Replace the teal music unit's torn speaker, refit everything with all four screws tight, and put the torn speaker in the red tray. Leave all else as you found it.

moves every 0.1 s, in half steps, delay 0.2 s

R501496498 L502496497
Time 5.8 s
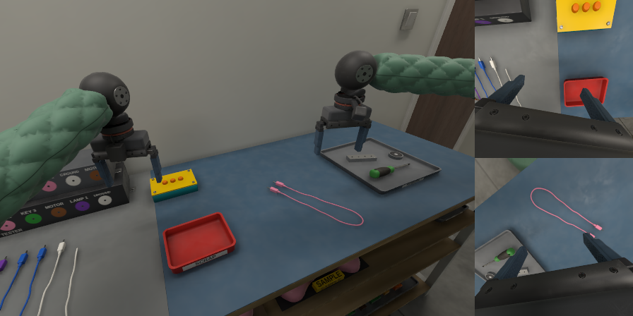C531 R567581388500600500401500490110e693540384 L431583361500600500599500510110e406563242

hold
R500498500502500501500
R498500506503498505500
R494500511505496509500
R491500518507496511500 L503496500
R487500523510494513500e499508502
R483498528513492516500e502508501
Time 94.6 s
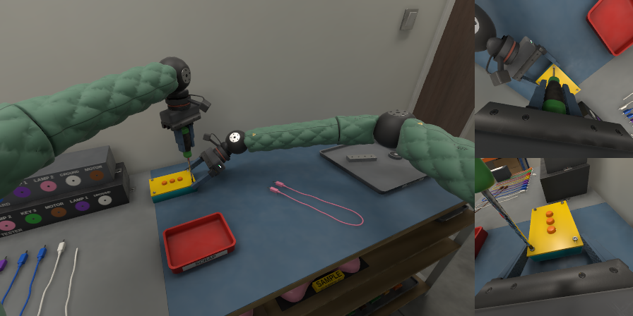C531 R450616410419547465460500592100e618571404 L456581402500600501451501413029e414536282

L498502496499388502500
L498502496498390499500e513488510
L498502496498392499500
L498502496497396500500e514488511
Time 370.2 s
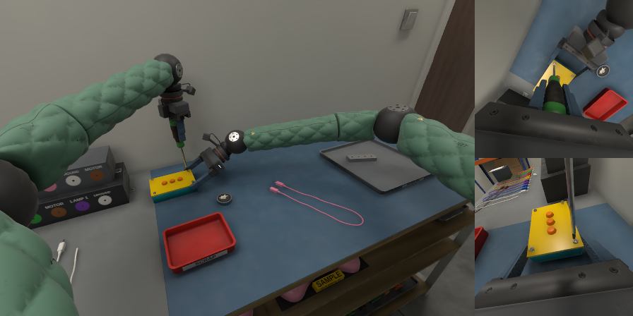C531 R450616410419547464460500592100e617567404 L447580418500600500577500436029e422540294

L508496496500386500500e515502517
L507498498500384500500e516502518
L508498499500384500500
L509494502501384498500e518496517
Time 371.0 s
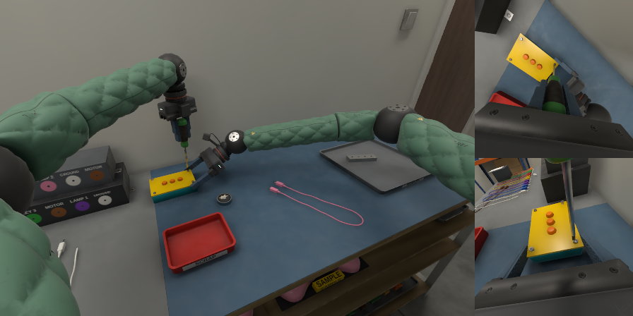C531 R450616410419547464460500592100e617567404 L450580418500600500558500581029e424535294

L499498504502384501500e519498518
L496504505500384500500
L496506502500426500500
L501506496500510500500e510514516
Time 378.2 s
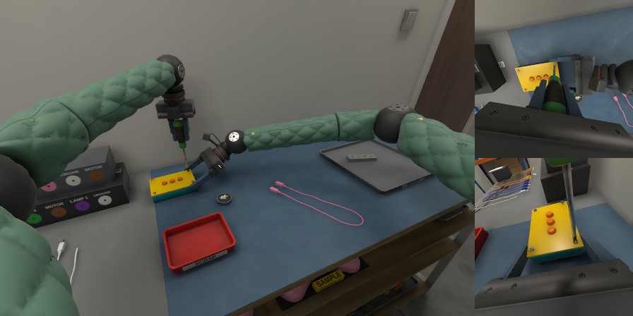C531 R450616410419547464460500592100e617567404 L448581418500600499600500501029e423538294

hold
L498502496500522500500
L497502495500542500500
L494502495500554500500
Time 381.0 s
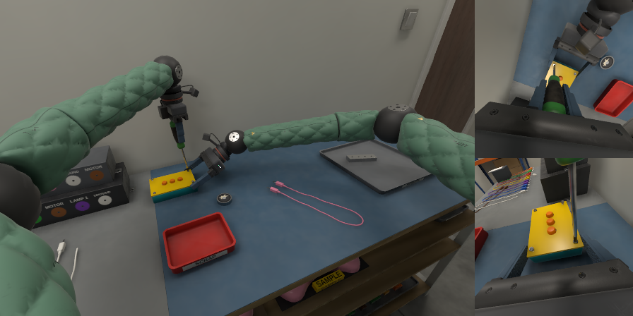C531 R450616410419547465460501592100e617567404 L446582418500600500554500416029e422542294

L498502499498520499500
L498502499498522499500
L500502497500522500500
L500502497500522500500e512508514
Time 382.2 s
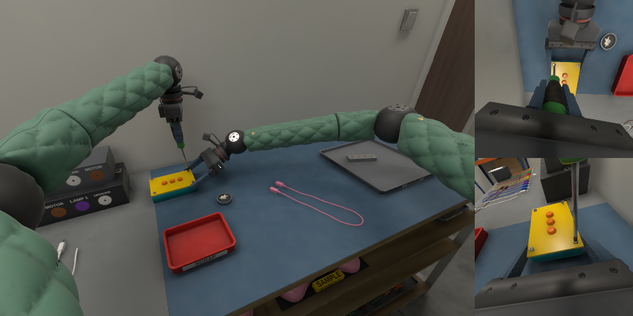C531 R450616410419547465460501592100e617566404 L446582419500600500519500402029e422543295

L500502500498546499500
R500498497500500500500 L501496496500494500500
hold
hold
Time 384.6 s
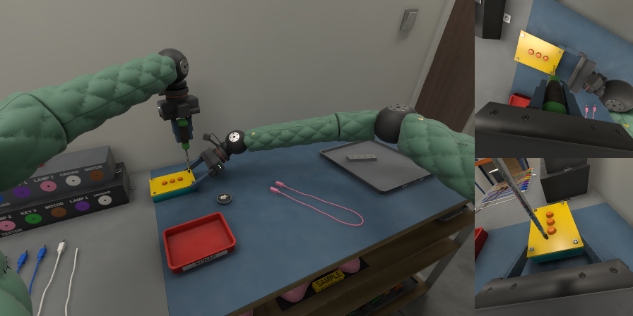C531 R450616410419547465461501592100e617567404 L454577407500600499578501563029e418534286

L513496480500390500500e504492501
L508496486500392500500e506492502
L503498492500390500500e509490507
L500504497500390500500e513492510
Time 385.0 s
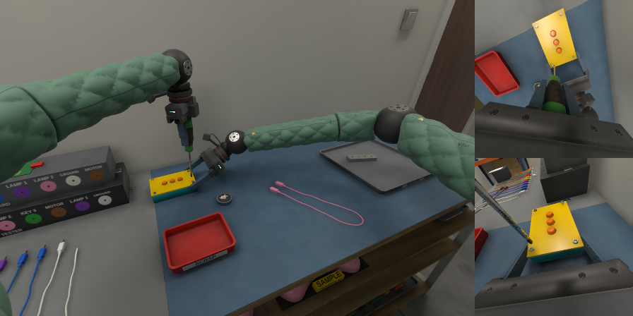C531 R450616410419547465461501592100e617567404 L457577403500600499511501599029e417530283

L499508502502392501500
L498506503502420501500
L498502499500464500500
L500498497
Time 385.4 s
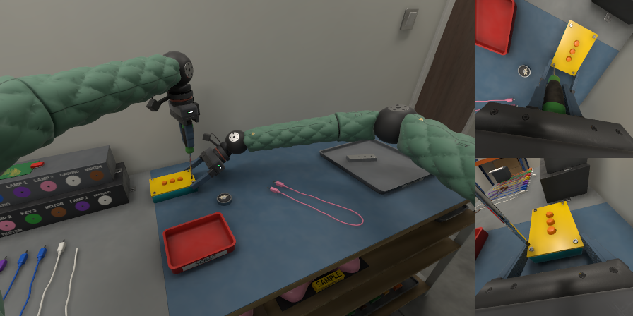C531 R450616410419547465460501592100e617567404 L457578403500600500439500579029e418526282

hold
hold
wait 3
L501502496
L499508494
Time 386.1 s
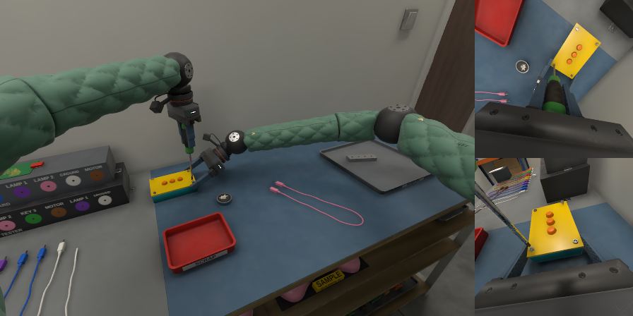C531 R450616410419547465460501592100e617567404 L457579403500600499433500574029e418526282

L499510494
L500506497501508498500
L499502494500544500500e502518514
L501500493500584500500
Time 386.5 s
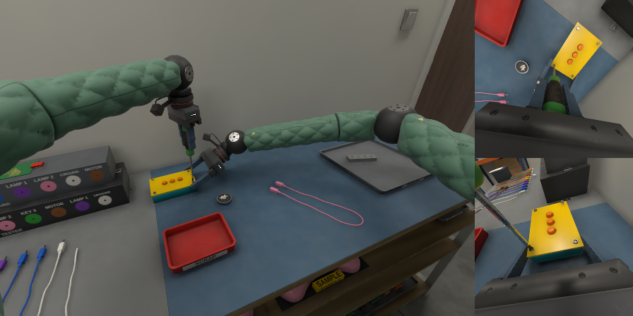C531 R450616410419547465460501592100e617567404 L458580403500600500433500574029e418526282

L502500491500606500500e497530513
L500500490500610500500e497532513
L500500490500612500500e497532510
L497500490500610500500e497534513
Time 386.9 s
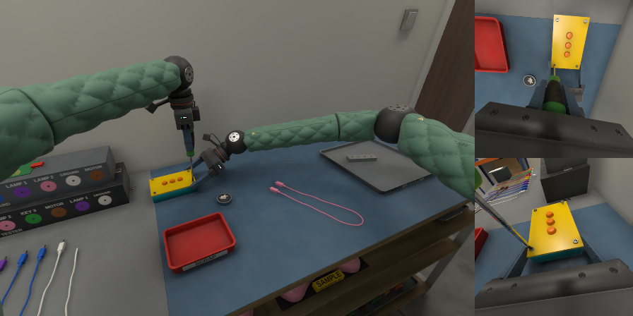C531 R450616410419547465460501592100e617567404 L458581402500600500486500599029e416529282

L496500492500612500500e497534513
L495500491500612500500e497532513
L493500492502612501500e497532510
L492500494502612501500e498532512
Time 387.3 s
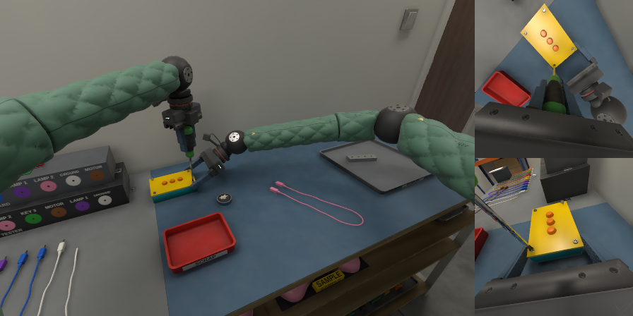C531 R450616410419547465460501592100e617567404 L457581401501600500561500579029e414533282

L492500497500612500500e502530517
L494500498500604500500e502528514
L497500498502568501500
L497500498502526501500
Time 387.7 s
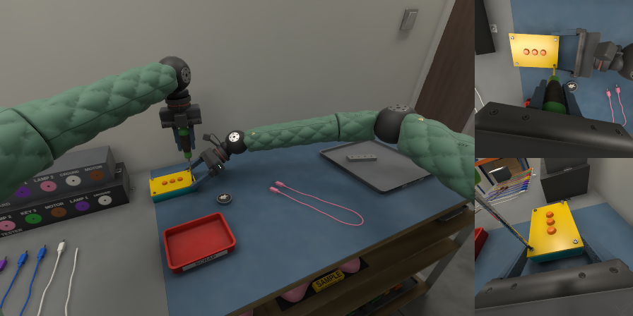C531 R450616410419547465460501592100e617567404 L456581400500600499599500512029e413537281

hold
hold
L498500499502544501500
L496500499502588501500e503522512
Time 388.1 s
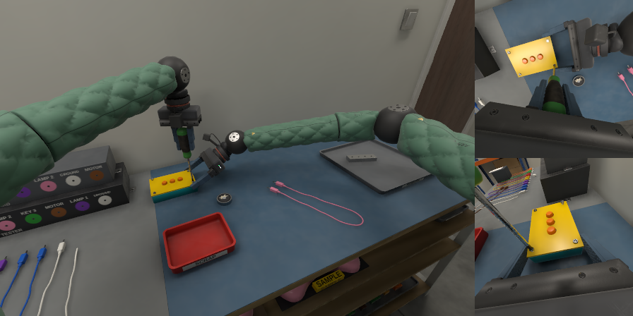C531 R450616410419547465460501592100e617567404 L456581400500600500600500491029e412539282

L494500501500610500500
L494500501500608500500e506522518
L496500502500610500500
L498500503500610500500e508524519
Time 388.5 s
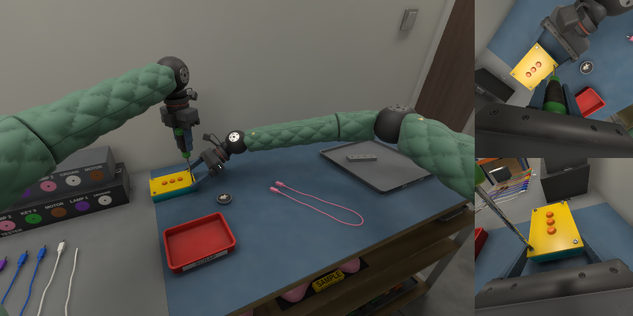C531 R450616410419547465460501592100e617567404 L455581401500600499577500436029e412541282

L498500503500612500500
L499500504501612498500e508520516
L500500503501612498500
R500496497 L502500504500612500500
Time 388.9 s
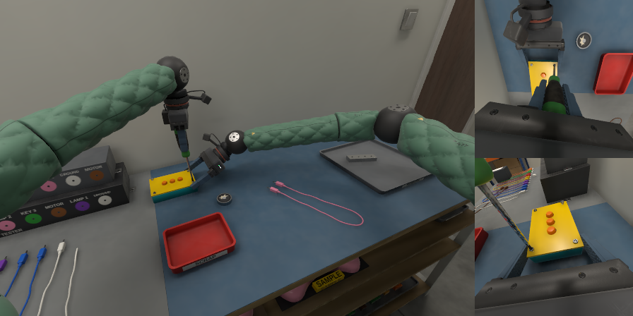C531 R450616410419547465460501592100e617567404 L454581402500600500509500400029e412544283

L503500502500610500500e511520522
L503500502498610499500
L506500499500612500500
L506500499500604500500e509520517
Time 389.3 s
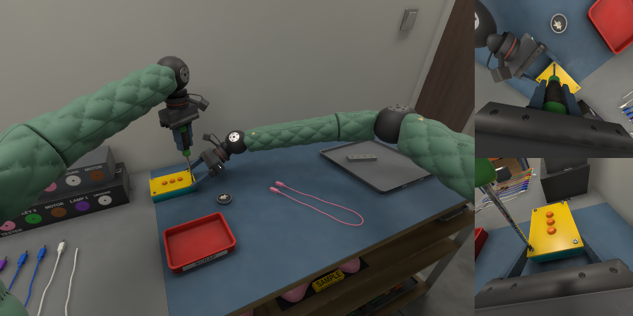C531 R450616410419547465460501592100e617567404 L455581403500600500435500424029e413546285

L504500498500568500500
L501500498500528500500
hold
hold
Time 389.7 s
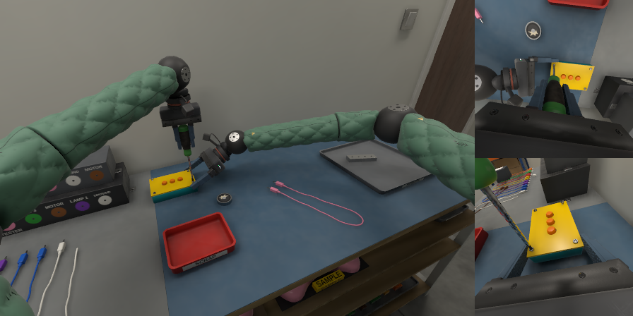C531 R450616410419547465460501592100e617567404 L455581404500600501404500474029e413548286

L498494496499460502500
L495488496499420502500e510496510
L495488493500394500500e506492505
L495490491500388500500e505492504
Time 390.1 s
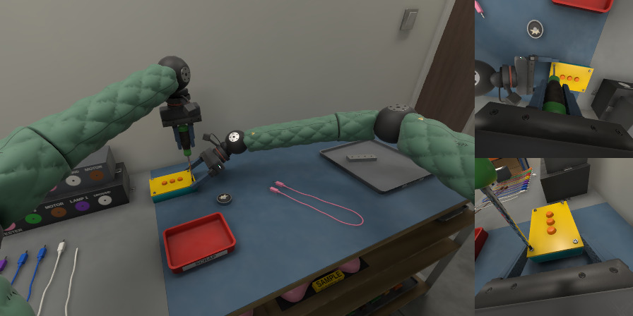C531 R450616410419547465460501592100e617567404 L455581404500600500409500458029e413548286

L496496489500382500500e503498502
L497496490500386500500e505492504
L499496489500386500500e507464495
L500494490500388500500e508462496
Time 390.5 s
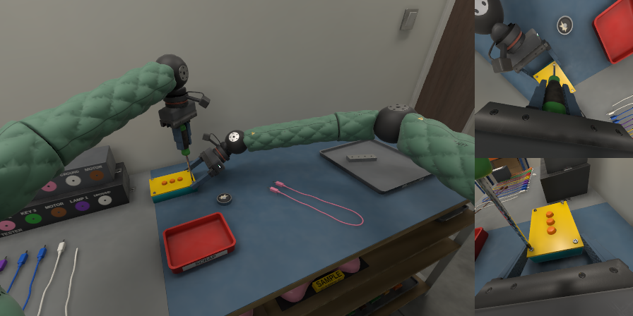C531 R450616410419547465460501592100e617566404 L454580402500600500467500405029e413545284

L500494490500386500500e509476502
L502498491500388500500e506494505
L505496491500390500500e508494509
L506498492500390500500e508494506
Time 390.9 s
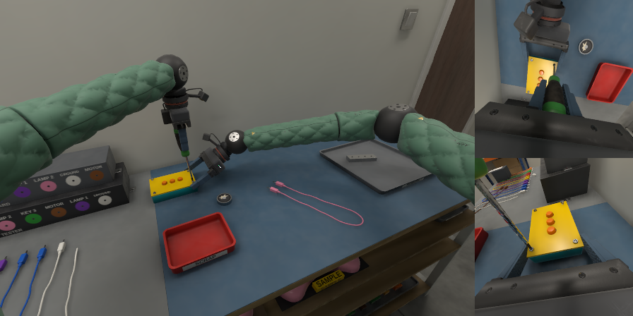C531 R450616410419547465460501592100e617566404 L454580401500600500546500411029e413537282

L508496493500390500500e509492507
L508494493500390500500e511490509
L508496496500388500500e513490513
L507498498500388500500e513490513
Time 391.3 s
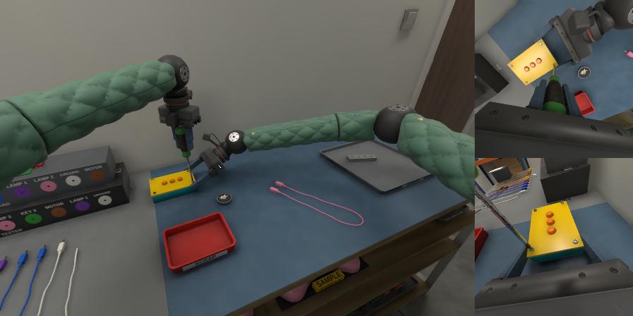C531 R450616410419547465460501592100e617567404 L455580400500600500596500471029e413533280

L507496501500384500500
L507494501500384500500e516488512
L506498502500382500500
L505496504502382501500e519484515
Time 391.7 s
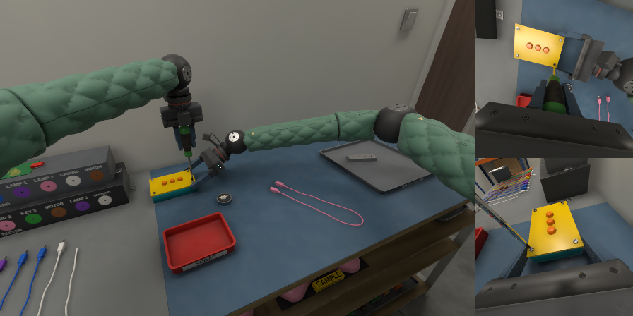C531 R450616410419547465460501592100e617566404 L457580400500600499587500550029e415529280

L503496505502382501500
L503494505503384500500e520484516
L501500506501382498500
L499506504500384500500e520488516
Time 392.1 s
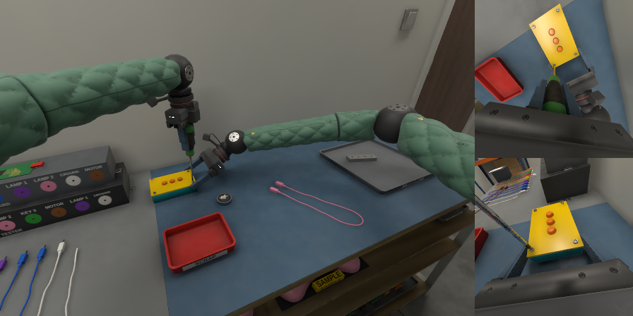C531 R450616410419547465460501592100e617566404 L458580401500600500520500598029e418524280

L497508500500442500500
L501500496500530500500
L500500490500594500500e492538514
L499500489500612500500e490538513
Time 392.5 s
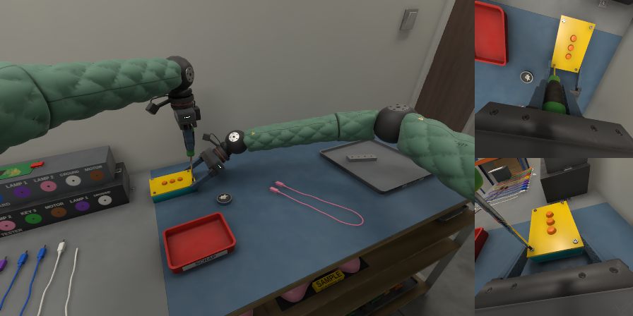C531 R450616410419547465460501592100e617566404 L458581402500600500466500594029e420519281

L497500488500614500500e488540511
L496500489500616500500e490542513
L495500491500618500500e492542514
L493500492498618499500e494540513
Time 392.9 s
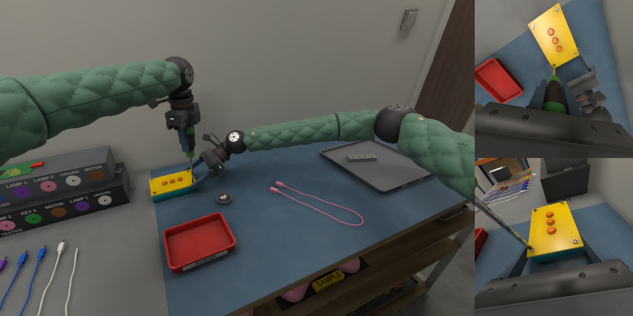C531 R450616410419547465460501592100e617566404 L458581401500600501542500591029e417524280

L492500494500616500500e494538513
L494500495500618500500e496538515
L492500497500616500500e498538516
L492500497500616500500e499536517
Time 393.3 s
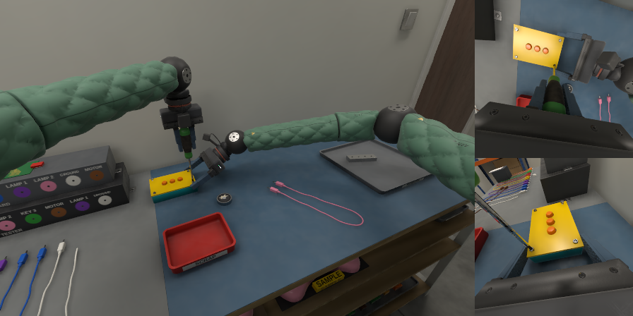C531 R450616410419547465460501592100e617567404 L457581400500600500596500530029e415529280

L493500499500616500500e499536517
L494500501500616500500
L494500501500616500500e504532521
L496500502500616500500
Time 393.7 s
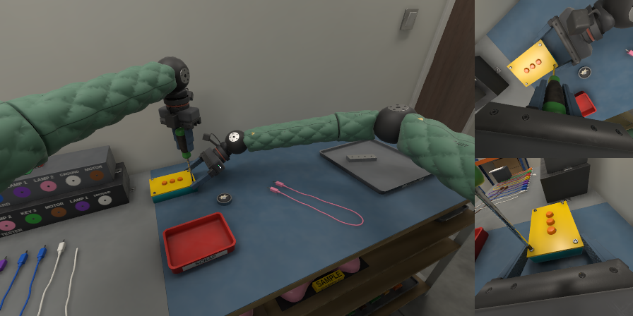C531 R450616410419547465460501592100e617567404 L455581400500600500591500459029e413534280

L498500503500618500500e507530521
L499500504500616500500
L499500504500614500500e507530521
L500500503500618500500e508526522
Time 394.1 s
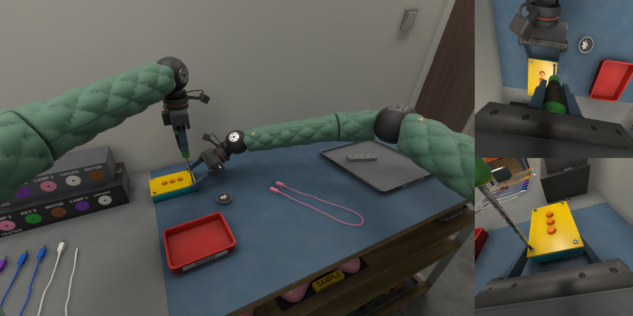C531 R450616410419547465460501592100e617567404 L454581401500600500522500403029e413538282

L502500504500614500500
L503500502500614500500e510526523
L504500501498616499500
L506500499500618500500e508524519
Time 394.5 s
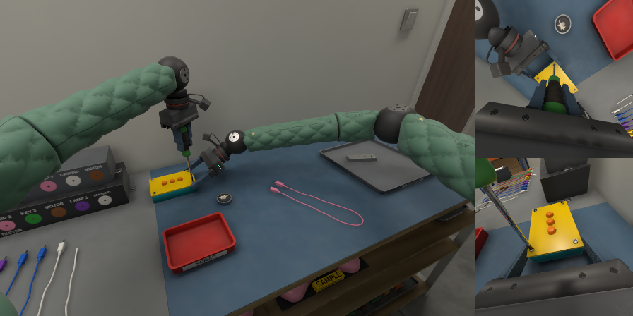C531 R450616410419547465460501592100e617567404 L455581403499600500444500417029e413542283

L506500499500586500500
L501500498498542499500
L500500497
hold
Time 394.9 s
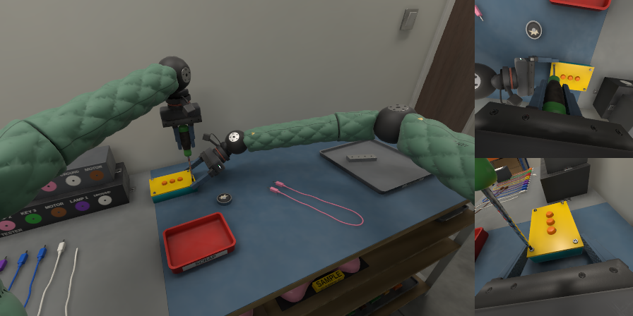C531 R450616410419547465460501592100e617567404 L455581403500600501404500472029e413544285

hold
L498496496499476502500
L497490495499438502500e510494510
L495488493500406500500e506492505
L493488492500392500500e506490505
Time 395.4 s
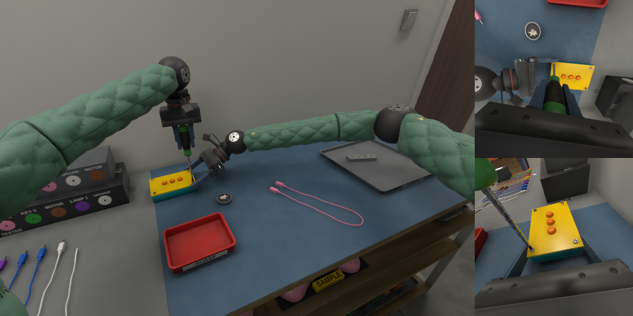C531 R450616410419547465460501592100e617567404 L455581403500600500404501473029e413545285

L495496491500386500500e505494504
L497496490500386500500e505494504
L499496489500386500500e505496507
L499494489500384500500e505496507
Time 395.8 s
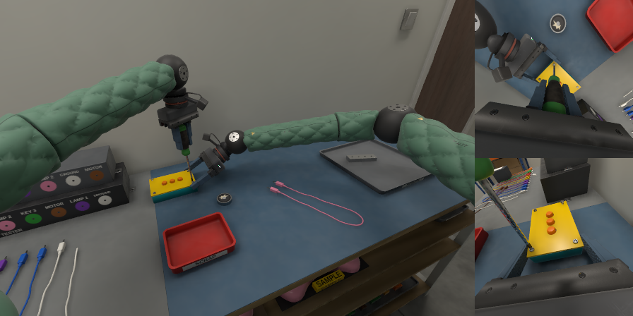C531 R450616410419547465460501592100e617567404 L454580403500600500451500413029e413541283

L500496490500386500500e505496504
L502496491500390500500e508494509
L505496491500390500500e508492506
L506496492500390500500e509490507
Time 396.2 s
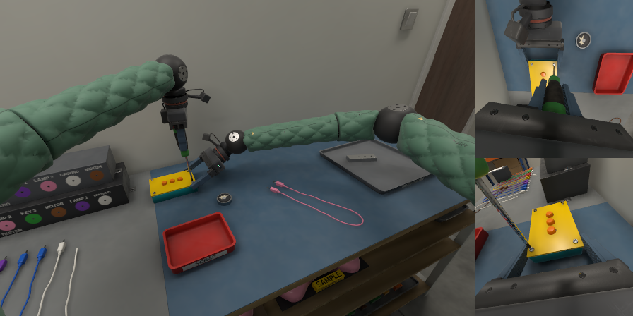C531 R450616410419547465460501592100e617566404 L454580401500600500520500402029e413538281

L506498492500388500500e509492507
L508496493500390500500e510494510
L508496496500388500500e511492512
L508496499501388498500e513490513
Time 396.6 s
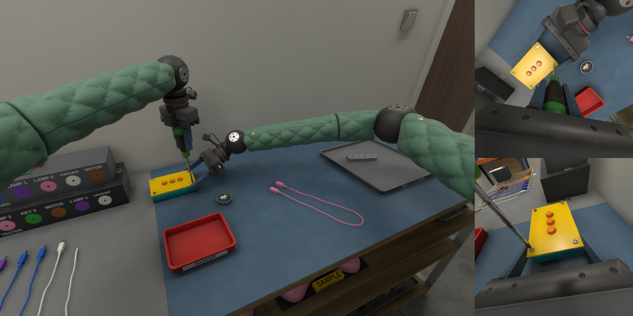C531 R450616410419547465460501592100e617567404 L455580400500600500589500454029e413534280

L508496499501386498500
L507494501500384500500e516488512
L506496502500382500500
L506496502500382500500e519484515
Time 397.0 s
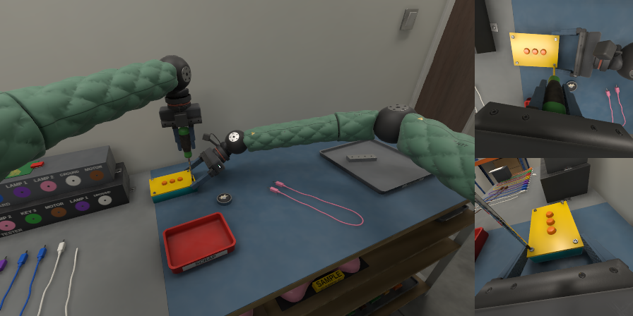C531 R450616410419547465460501592100e617567404 L457580400500600500595500533029e414530280

L505496504500382500500
L503496505500382500500e522482517
L501500506500382500500
L499502504502382501500e520486516
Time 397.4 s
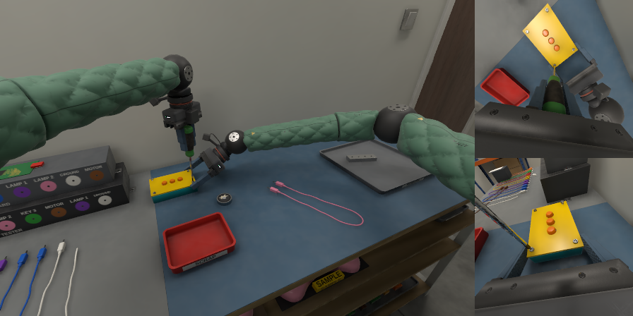C531 R450616410419547465460501592100e617567404 L458580401500600500539500592029e417524280

L498508503502410501500
L500502497500494500500
L502500491500572500500e495532516
L500500490500608500500e492536514
